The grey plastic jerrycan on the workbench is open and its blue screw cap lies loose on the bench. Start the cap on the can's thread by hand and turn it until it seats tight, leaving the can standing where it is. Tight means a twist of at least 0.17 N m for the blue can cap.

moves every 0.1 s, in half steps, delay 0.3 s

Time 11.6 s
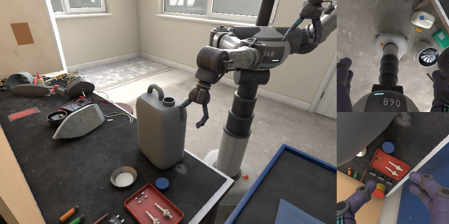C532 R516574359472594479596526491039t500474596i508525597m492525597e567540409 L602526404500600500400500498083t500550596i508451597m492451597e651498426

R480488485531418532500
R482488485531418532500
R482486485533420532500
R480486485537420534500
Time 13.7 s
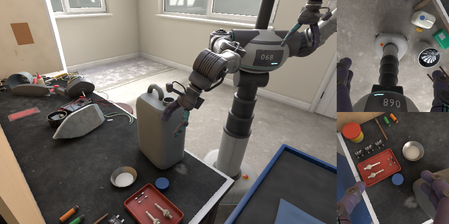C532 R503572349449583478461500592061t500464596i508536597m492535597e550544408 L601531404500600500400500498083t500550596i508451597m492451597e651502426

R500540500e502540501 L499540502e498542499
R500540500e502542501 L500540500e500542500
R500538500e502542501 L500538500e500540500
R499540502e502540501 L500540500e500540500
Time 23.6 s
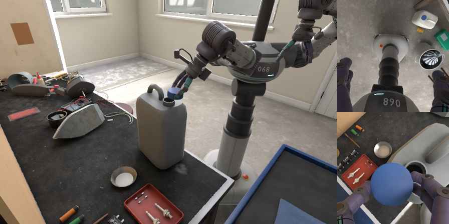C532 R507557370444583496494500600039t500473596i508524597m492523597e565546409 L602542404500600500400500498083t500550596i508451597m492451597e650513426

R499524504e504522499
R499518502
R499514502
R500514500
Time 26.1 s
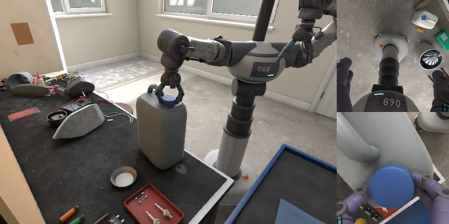C532 R502568379498599512600501507037t500474595i508522596m492522596e541540411 L602542404500600500400500498083t500550596i508451597m492451597e651513426

R497506501493542502500
hold
hold
R499502502t500530489i500476493m500476492
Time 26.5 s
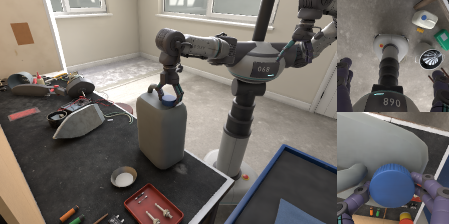C532 R502569379500600501587500451037t500474595i508523596m492523597e545538411 L602542404500600500400500498083t500550596i508451597m492451597e651513426

R499498502t500524493i500480495m500481494
R499498502t500508499i500493499m500493499
Rt500499500i500500501m500501500
R500498500i500501500
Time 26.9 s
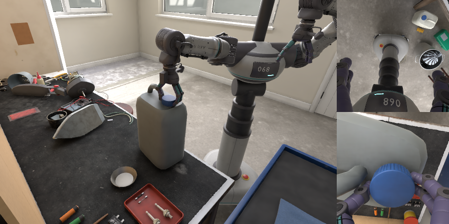C532 R502568379500600500586500449037t500475595i508523596m492523597e545538411 L602542404500600500400500498083t500550596i508451597m492451597e651513426

Rt500499500
Rm500501500
Rt500498500i500502500m500503500
Rt500495500i500506500m500507500
Rt500495500m500505499
Rm500503500
Rt500496501i500502501m500501500
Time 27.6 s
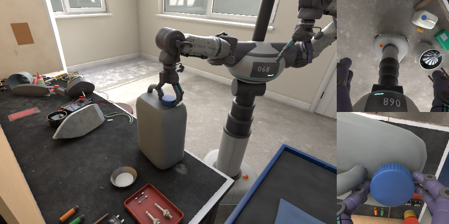C532 R502568379500600500586500448043t500472595i508526596m492526597e545538411 L602542404500600500400500498083t500550596i508451597m492451597e651513426

hold
R499500502500496500500
R497498501500478500500
R497496501500454500500
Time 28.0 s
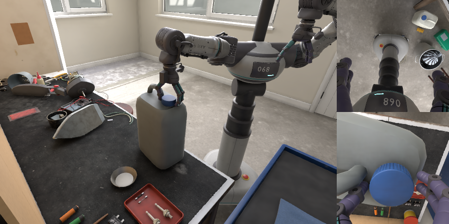C532 R502568379500600500586500449053t500467596i508531597m492531597e545538411 L602542404500600500400500498083t500550596i508451597m492451597e651513426

R499496502500422500500t500501500
R499498502500398500500t500503500
R500500500500386500500
R500500500500384500500
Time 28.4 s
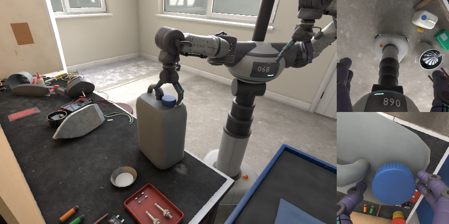C532 R501568379500600500596500471055t500465596i508531597m492531597e545537411 L602542404500600500400500498083t500550596i508451597m492451597e651513426

R500500500500384500500
R503500499500384500500
R502498501500384500500
R500498500498388499500
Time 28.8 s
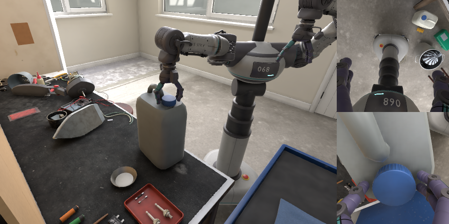C532 R501568379500600500586500551052t500468596i508531597m492531597e545536412 L602542404500600500400500498083t500550596i508451597m492451597e651513426

R500500500498408499500
R500500500500434500500i500499500m500498500
R502500501500466500500t500504500i500496500m500495500
R500500500500488500500
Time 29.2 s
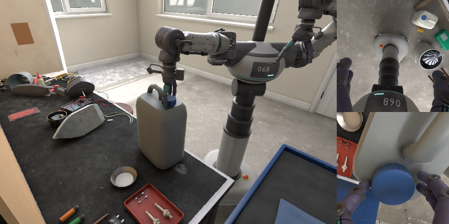C532 R501568379500600500521500598052t500468596i508531597m492531597e545535412 L602542404500600500400500498083t500550596i508451597m492451597e651513426

Ri500496500m500495500
Rt500502500i500495500m500495500
Rt500502500i500495500m500495500
Rt500503500i500495500m500500499
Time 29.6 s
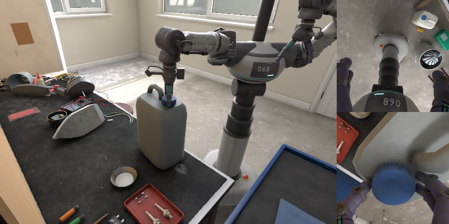C532 R501568379500600500498500600045t500471596i508528597m492527597e545534412 L602542404500600500400500498083t500550596i508451597m492451597e651513426

Rt500504500i500495500m500501500
Rt500505499i500496499m500495499
Rt500518495i500486496m500485497
Rt500528489i500477492m500476493
Rt500528489i500477492
Rt500521493i500482495m500482496
R502504501
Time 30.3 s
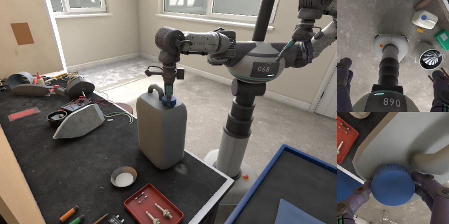C532 R501568379500600500498500600038t500475596i508524597m492524596e544534412 L602542404500600500400500498083t500550596i508451597m492451597e651513426

R501508503500504500500
R500510500500528500500t500523493i500481495m500481496
R500510500500554500500t500526491i500479494m500479494
R500508500500582500500t500529488i500477493m500477493
R498508499500602500500t500530487
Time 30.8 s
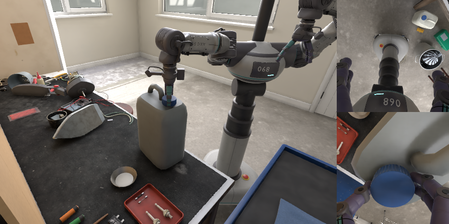C532 R502568379500600500499500600038t500475596i508523596m492524596e545535412 L602542404500600500400500498083t500550596i508451597m492451597e651513426

R498508499500610500500m500477493
R500508500500612500500m500476493
R498508499500614500500
R497508501501614498500
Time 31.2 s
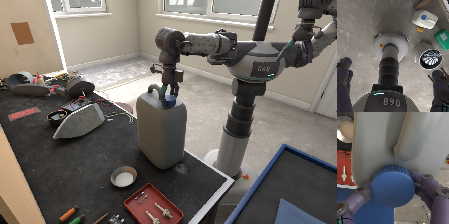C532 R501568379500600500560500580037t500475595i508523596m492524596e545536412 L602542404500600500400500498083t500550596i508451597m492451597e651513426

R497508501500614500500t500529488i500476492
R497508501500610500500
R497508501500594500500
R497508501500572500500
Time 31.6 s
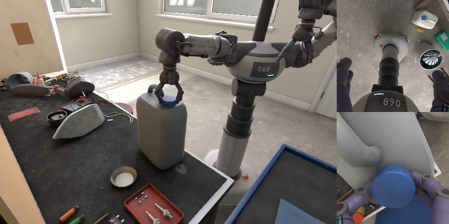C532 R502569379500600500599500510037t500476595i508523596m492524596e545537411 L602542404500600500400500498083t500550596i508451597m492451597e651513426

R497508501502542501500
hold
R496508501500504500500
hold
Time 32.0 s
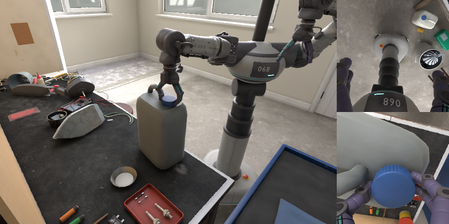C532 R502569379500600499587500451037t500476595i508523596m492524596e546538411 L602542404500600500400500498083t500550596i508451597m492451597e651513426

hold
R497502501
R497498501t500522493i500481495m500480495
Rt500508499i500493499m500493499
Rt500499500i500501500m500500501
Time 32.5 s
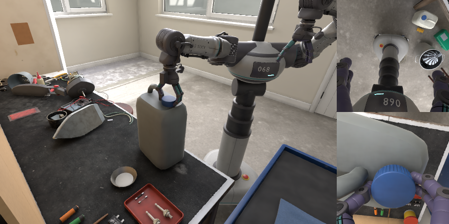C532 R502569379500600499586500449037t500476595i508523596m492524596e545538411 L602542404500600500400500498083t500550596i508451597m492451597e651513426

Rm500501500
R499500502
Rt500499500i500501500m500500499
Rt500497500i500502500m500502500
Rt500494500i500506500m500506500
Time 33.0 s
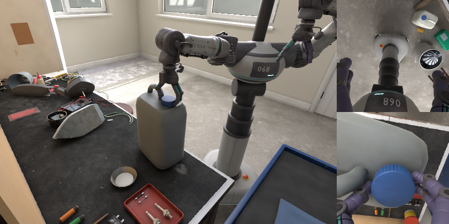C532 R501568379500600500586500449041t500474595i508525596m492526597e545537411 L602542404500600500400500498083t500550596i508451597m492451597e651513426

Rt500494500m500505500
Rt500494500m500503500
hold
Rt500496501
R500498500500496500500t500498501
R500498500500478500500
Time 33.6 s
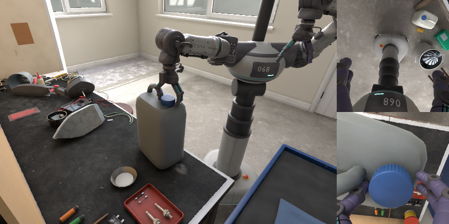C532 R501568379500600500586500449050t500469595i508530596m492531596e545537411 L602542404500600500400500498083t500550596i508451597m492451597e651513426

R500496500500454500500
R500496500500424500500t500501500
R500498500500402500500t500502500
R500500500500390500500t500503500e499506497
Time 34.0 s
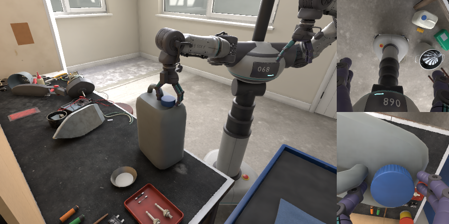C532 R501568379500600500591500459055t500465596i508531596m492531596e545537411 L602542404500600500400500498083t500550596i508451597m492451597e651513426

R500500500500388500500
R500500500500388500500
R500500500500386500500
R502500501500386500500
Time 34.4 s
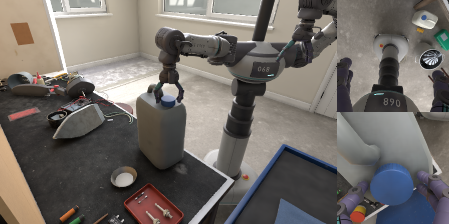C532 R501568379500600500596500530053t500467596i508531596m492531596e545537411 L602542404500600500400500498083t500550596i508451597m492451597e651513426

R502500501500392500500
R500498500500412500500
R500498500500436500500i500498501m500498501
R500500500500466500500t500504500i500494501m500494501
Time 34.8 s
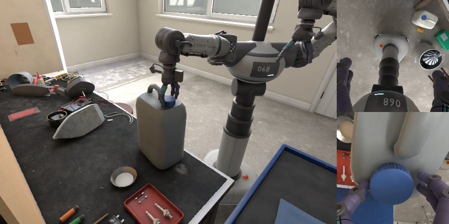C532 R501568379500600500551500586052t500468596i508531596m492531596e545537411 L602542404500600500400500498083t500550596i508451597m492451597e651513426

R500500500500488500500i500495500m500495500
Ri500495500m500495500
Rt500503500i500495500m500495500
Ri500495500m500495500
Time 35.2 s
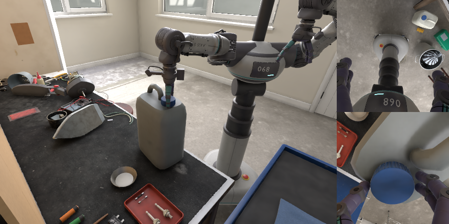C532 R501568379500600500504500600047t500470596i508528597m492528597e545536412 L602542404500600500400500498083t500550596i508451597m492451597e651513426

Rt500504500i500500499m500495500
Rt500506499i500496499m500496499
Rt500519495i500486497m500487497
Rt500529489i500476494m500478493
R502500501t500531487i500475492m500475491
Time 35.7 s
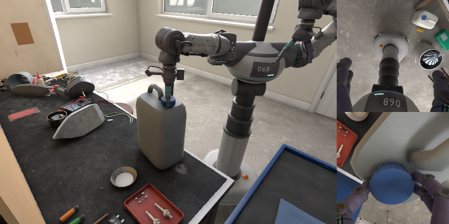C532 R501568379500600500504500600041t500472596i508525597m492524597e545536412 L602542404500600500400500498083t500550596i508451597m492451597e651513426

R502506501t500532486i500473491m500474490
R500512500500504500500
R500514500500524500500i500474491
R500514500500546500500m500475491
R498514499500570500500
R497512501501588498500
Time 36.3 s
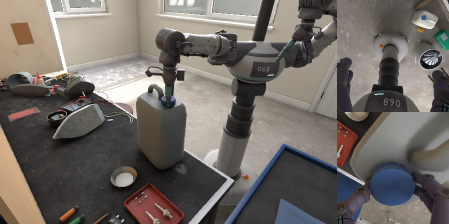C532 R502569379500600500504500600037t500475596i508524596m492522596e545536412 L602542404500600500400500498083t500550596i508451597m492451597e651513426

R497512501501598498500
R497514501501600498500
R499512502500598500500
R499512502500598500500i500476493m500476492
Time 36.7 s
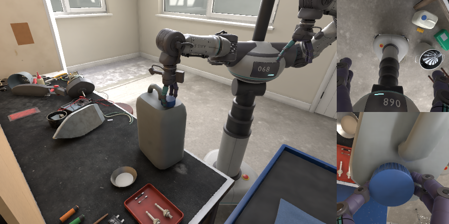C532 R502569379500600500550500587037t500474596i508523596m492522596e545537411 L602542404500600500400500498083t500550596i508451597m492451597e651513426

R497512503501598498500
R497512503503596499500
R499514504503586499500
R499514504501572498500
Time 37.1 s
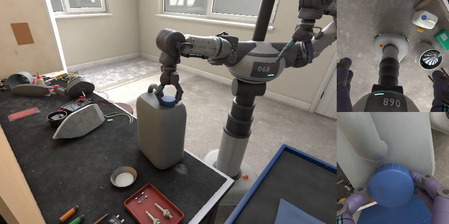C532 R502569379499600499595501533037t500474596i508523596m492522596e546538411 L602542404500600500400500498083t500550596i508451597m492451597e651513426

R499512504501556498500
R500512500500542500500
R500512500502526501500
R500512500
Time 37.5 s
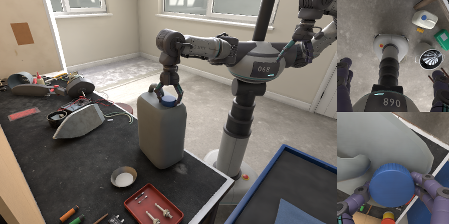C532 R501569379500600500596500472037t500475595i508523596m492522596e545538411 L602542404500600500400500498083t500550596i508451597m492451597e651513426

hold
Ri500474492
R498510499501500498500
R497506501501494498500
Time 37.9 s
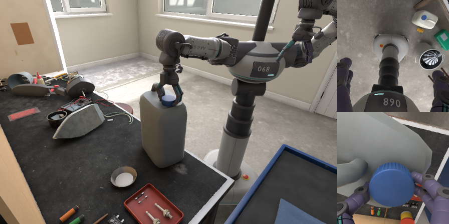C532 R501569380500600500589500454037t500475595i508523596m492522596e546538411 L602542404500600500400500498083t500550596i508451597m492451597e651513426

R499504502500490500500t500525492i500480495m500481495
R499504502500492500500t500509499i500493499m500493499
Rt500499500i500499500m500499500
Ri500501500m500500499
Rt500499500m500500499
